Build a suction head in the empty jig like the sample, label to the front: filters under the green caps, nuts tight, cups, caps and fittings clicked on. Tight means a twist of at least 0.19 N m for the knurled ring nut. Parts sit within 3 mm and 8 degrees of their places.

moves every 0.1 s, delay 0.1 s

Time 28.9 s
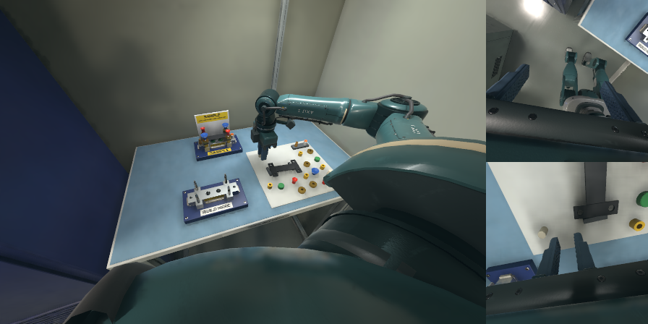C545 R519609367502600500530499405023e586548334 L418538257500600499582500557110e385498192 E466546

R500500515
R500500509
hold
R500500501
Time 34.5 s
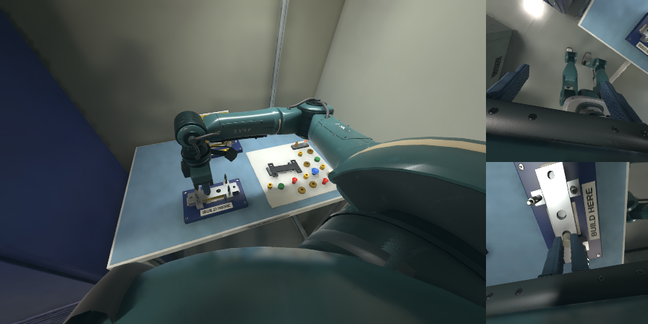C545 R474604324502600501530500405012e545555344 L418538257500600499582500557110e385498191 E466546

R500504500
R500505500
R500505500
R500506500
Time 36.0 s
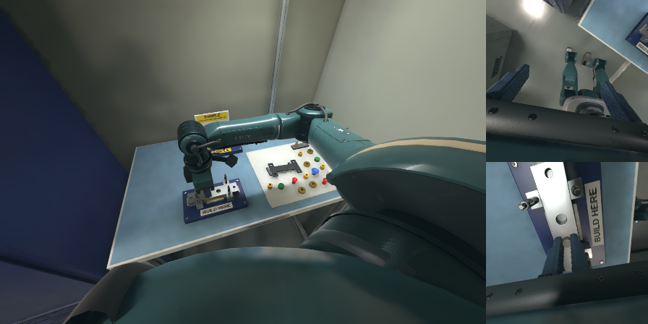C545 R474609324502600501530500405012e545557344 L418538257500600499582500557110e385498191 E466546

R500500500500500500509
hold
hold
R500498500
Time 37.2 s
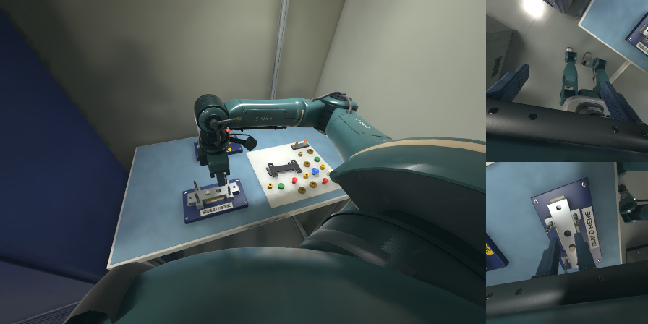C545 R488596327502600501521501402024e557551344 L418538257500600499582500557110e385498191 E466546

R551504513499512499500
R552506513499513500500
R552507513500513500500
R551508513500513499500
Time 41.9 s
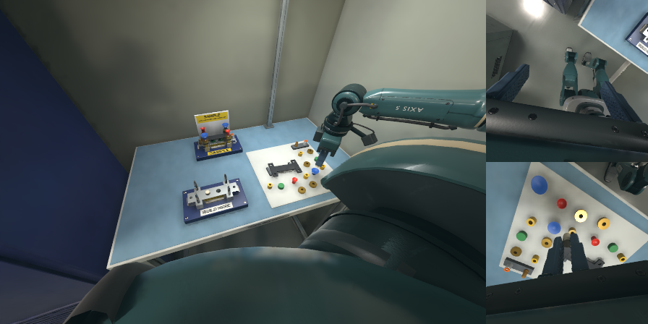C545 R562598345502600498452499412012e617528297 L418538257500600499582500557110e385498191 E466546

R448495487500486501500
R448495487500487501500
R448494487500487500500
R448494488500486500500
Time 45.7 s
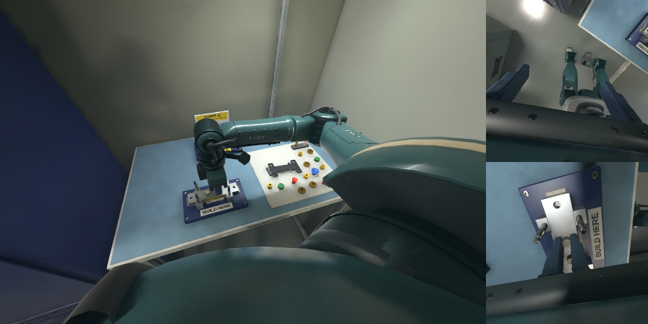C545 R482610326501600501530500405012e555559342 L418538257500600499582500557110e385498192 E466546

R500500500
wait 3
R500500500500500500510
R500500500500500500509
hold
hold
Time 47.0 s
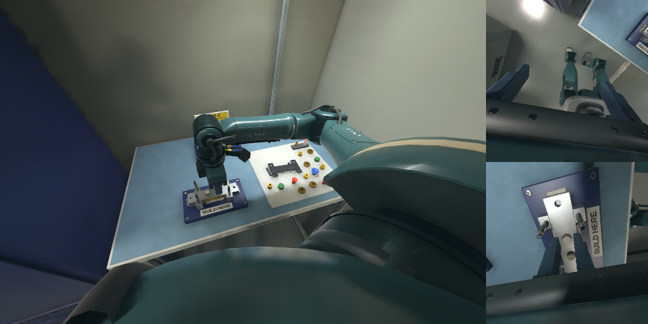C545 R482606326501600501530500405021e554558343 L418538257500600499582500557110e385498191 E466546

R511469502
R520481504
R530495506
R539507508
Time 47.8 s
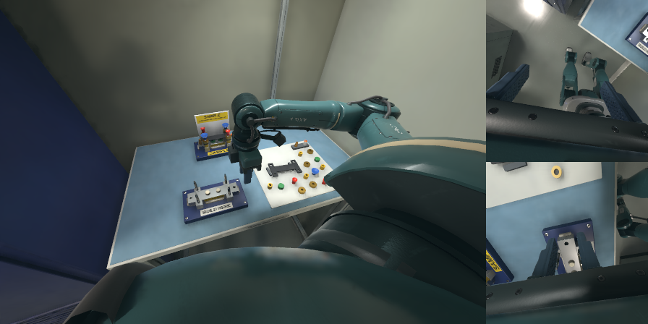C545 R506598331501600500530500405031e581550336 L418538257500600499582500557110e385498191 E466546

R546520509
R542518508
R535514507
R526510505
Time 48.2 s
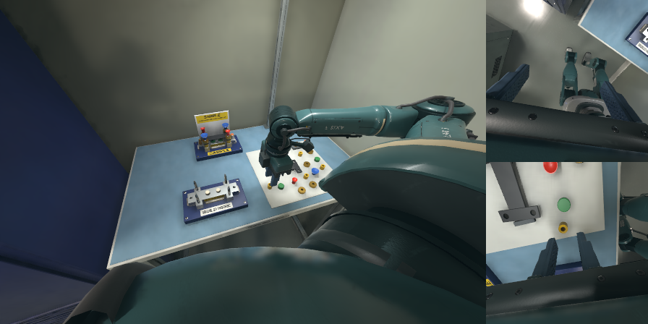C545 R526607335502600500530499405031e600544323 L418538257500600499582500557110e385498191 E466546

R517507504
R510504502
R504502501
hold
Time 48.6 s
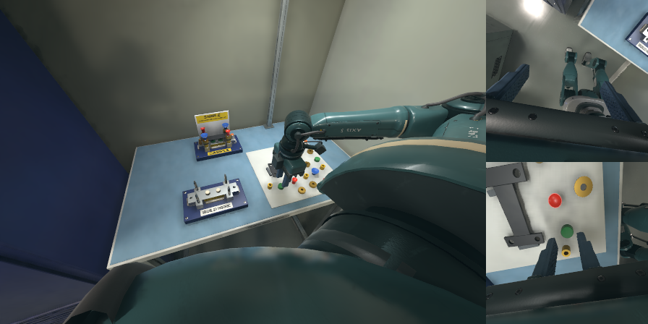C545 R535610336501600499530499405031e605540317 L418538257500600499582500557110e385498191 E466546

hold
R500506500
R500512500
R500516500
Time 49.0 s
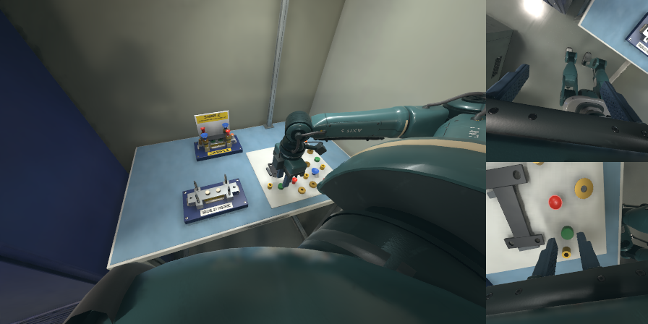C545 R535612336502600499530499405031e605540317 L418538257500600499582500557110e385498192 E466546

R500516500
R500512500
R500507499
R500503500
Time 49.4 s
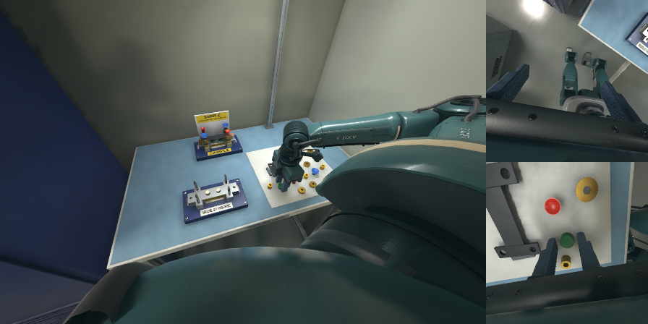C545 R535618336502600499530499405031e604542318 L418538257500600499582500557110e385498191 E466546

hold
hold
R500500500500500500469
hold
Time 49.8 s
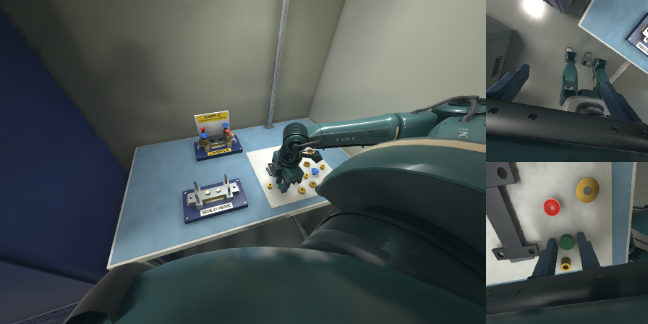C545 R535619336502600499530499405031e604542319 L418538257500600499582500557110e385498191 E466546

hold
hold
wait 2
R499493500
R498485500
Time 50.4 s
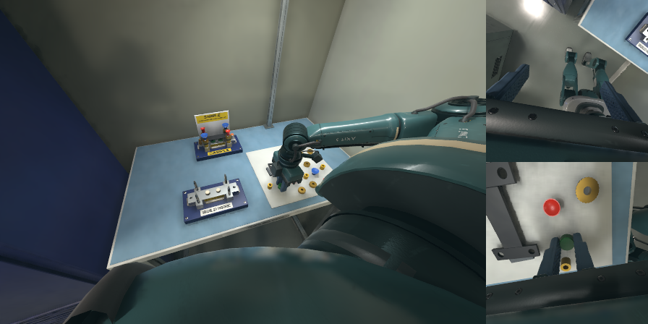C545 R535619336502600499530499405021e604542319 L418538257500600499582500557110e385498191 E466546

R494475498
R487468496
R474468495
R463474492
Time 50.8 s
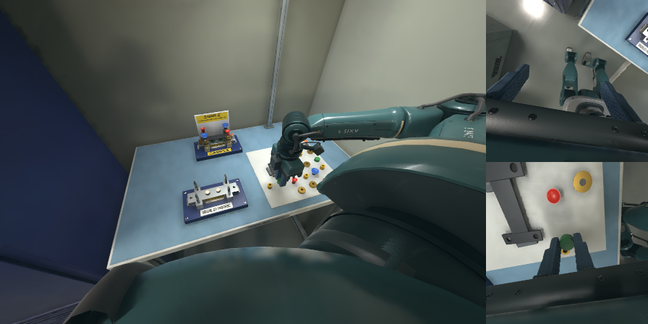C545 R532609336501600500530499405021e604541319 L418538257500600499582500557110e385498192 E466546

R455480491499500500500e462516533
R452484490e453513534
R450486489e448515531
R450487489e445511527
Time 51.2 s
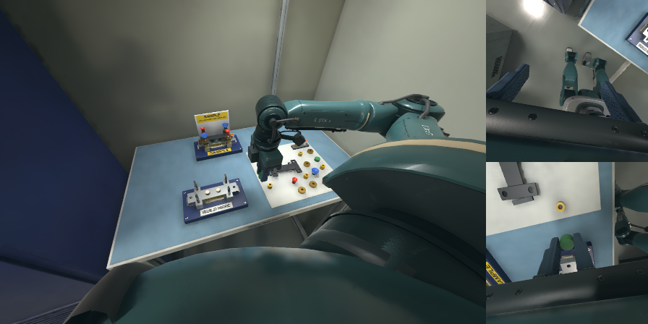C545 R513598332502600500530499405021e588547332 L418538257500600499582500557110e385498191 E466546

R449488489e444507523
R450489490e443506517
R451492490e445504512
R456497491e452494508
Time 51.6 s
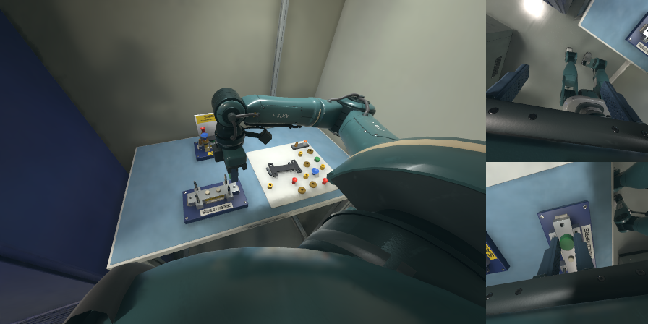C545 R491593327502600500530499405021e563552343 L418538257500600499582500557110e385498191 E466546

R465507493e466493505
R474517495e477503501
R485524497
R493525499
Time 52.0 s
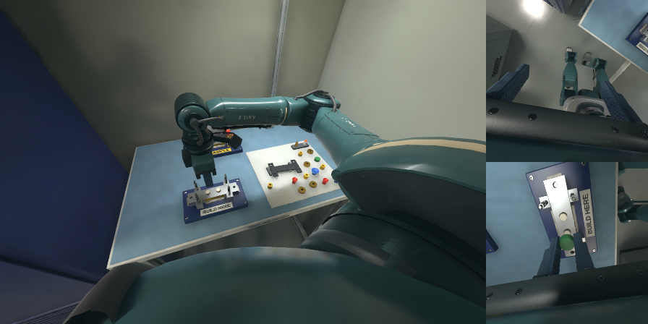C545 R475596324502600501530500405021e546551345 L418538257500600499582500557110e385498192 E466546

R498520500
R500512500
R500506500
hold
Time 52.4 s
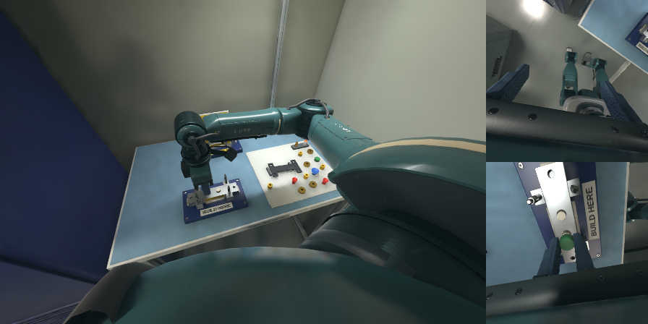C545 R474604324502600500530500405021e545555344 L418538257500600499582500557110e385498191 E466546

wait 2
R500500500
R500503500
R500505500
R500505500
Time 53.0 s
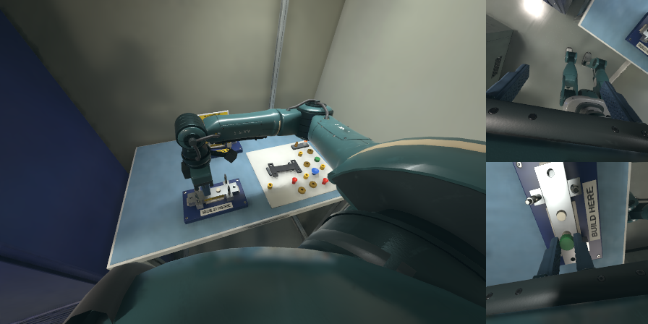C545 R473605324502600501530500405021e545556344 L418538257500600499582500557110e385498191 E466546

R500505501
R500505500
R500505500
R500505500
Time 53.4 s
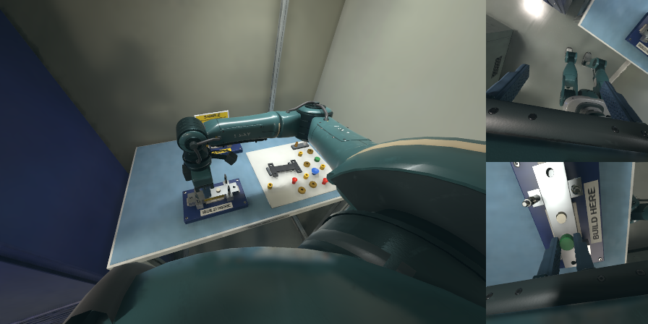C545 R473608324502600500530500405021e545557344 L418538257500600499582500557110e385498191 E466546

R500504500
R500504500
R500506500
R500508500
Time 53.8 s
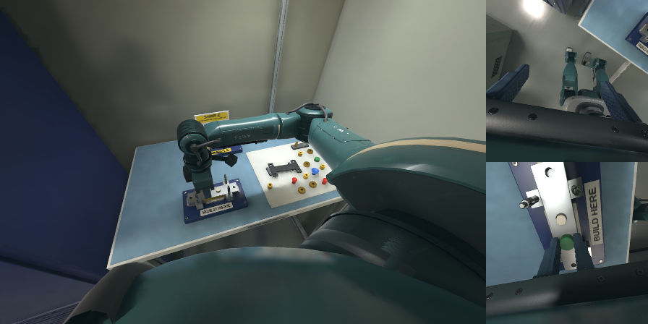C545 R473609324502600501530500405021e545557344 L418538257500600499582500557110e385498192 E466546

hold
R500505500
R500502500
R500500500
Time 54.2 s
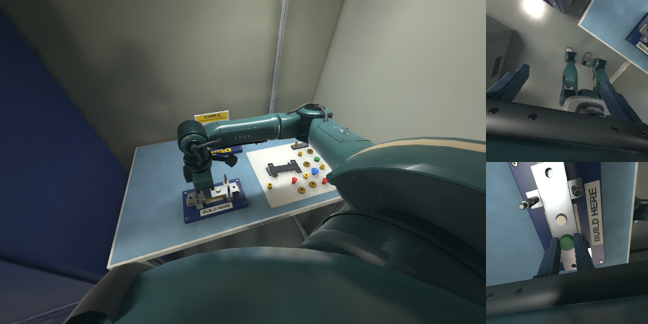C545 R473609324502600501530500405021e545557344 L418538257500600499582500557110e385498192 E466546

R500498500
hold
hold
hold
R500498500500500500510
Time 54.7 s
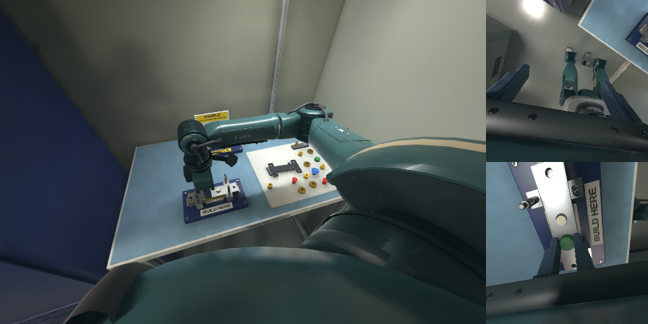C545 R474609324502600500530500405021e546557344 L418538257500600499582500557110e385498191 E466546

R500498500500500500508
hold
hold
R500498500
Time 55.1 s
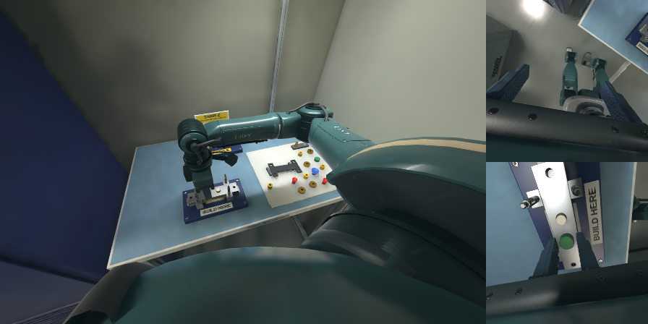C545 R474608324502600500530500405029e546557344 L418538257500600499582500557110e385498192 E466546

R500492500
R500484500
R503474501
R508469503500500500503
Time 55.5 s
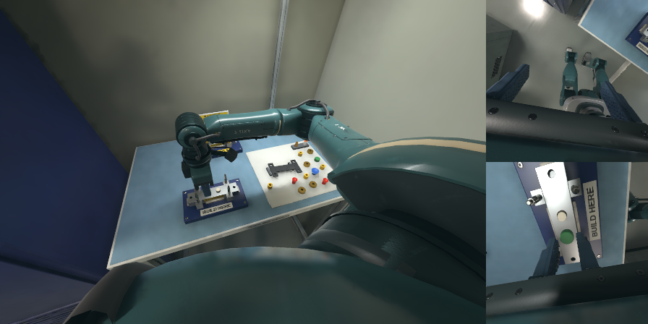C545 R474603324502600500530500405029e545555344 L418538257500600499582500557110e385498191 E466546

R515473506
R524483510
R535494515
R542503519
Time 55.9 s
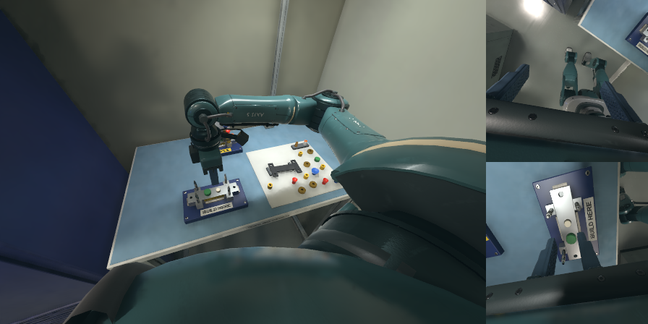C545 R482593328501600501530500405032e552550345 L418538257500600499582500557110e385498192 E466546

R545508520
R546509521
R546508521
R547509521
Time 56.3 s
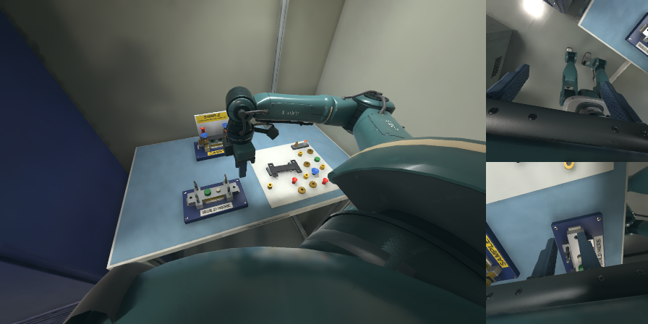C545 R502596337501600500530499405032e574549340 L418538257500600499582500557110e385498191 E466546

R547509521
R546508521
R546508521
R547509522
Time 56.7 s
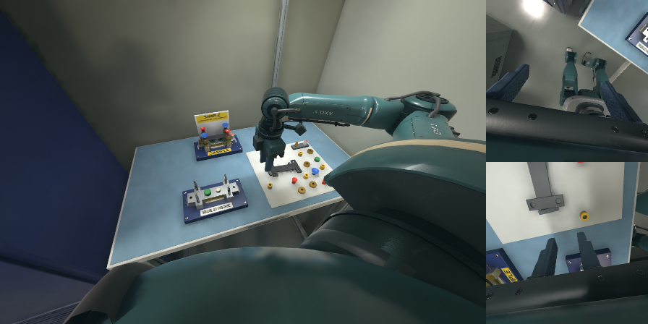C545 R522600346501600499530499405032e593545329 L418538257500600499582500557110e385498191 E466546

R548509521
R547508521
R547508521
R547509521
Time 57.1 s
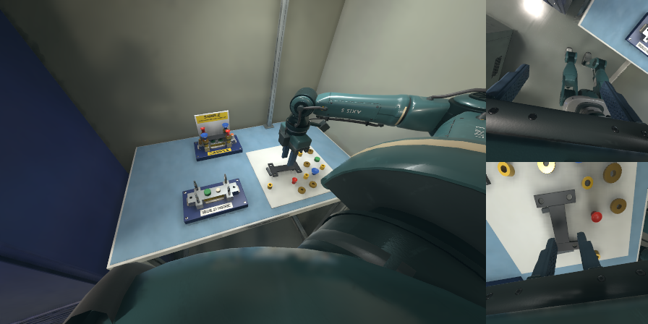C545 R543604355501600498530498405032e605539317 L418538257500600499582500557110e385498191 E466546

R547509521
R546508521501500499500
R543507519
R538507516
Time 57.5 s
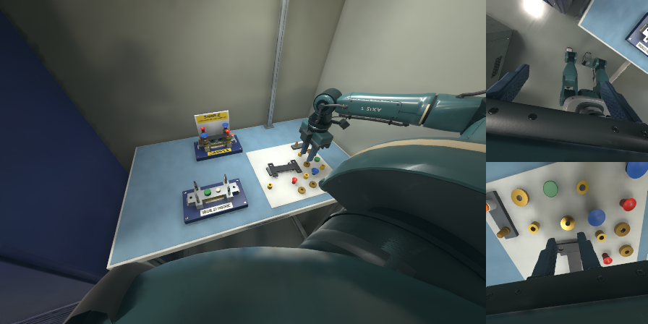C545 R564608364501600498530498405032e611534310 L418538257500600499582500557110e385498191 E466546

R531506513
R523504510
R515502507
R508501504e501503500
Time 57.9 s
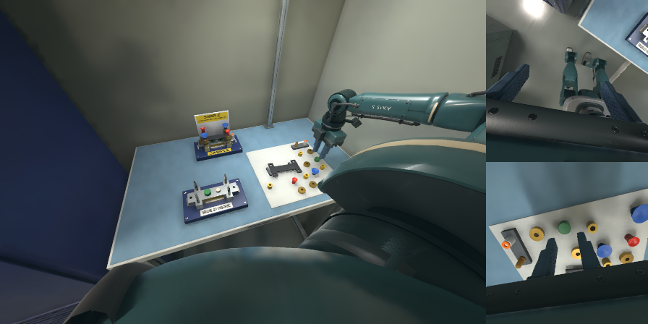C545 R576611369501600498530498405032e612533308 L418538257500600499582500557110e385498191 E466546

Re500503500
R500500501
hold
hold
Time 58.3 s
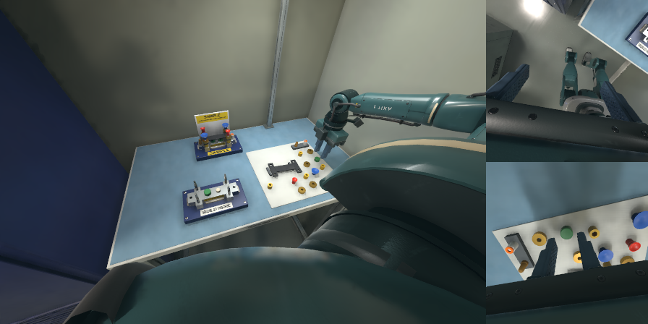C545 R577611370501600498530498405032e612534308 L418538257500600499582500557110e385498191 E466546

R500506500
R500512500499500500500
R500516500
R500517500
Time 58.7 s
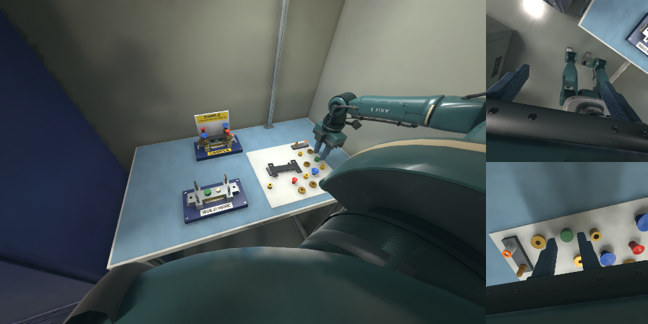C545 R577614370501600497530497405032e611534309 L418538257500600499582500557110e385498191 E466546

R500512500
R500507500
hold
R500501500
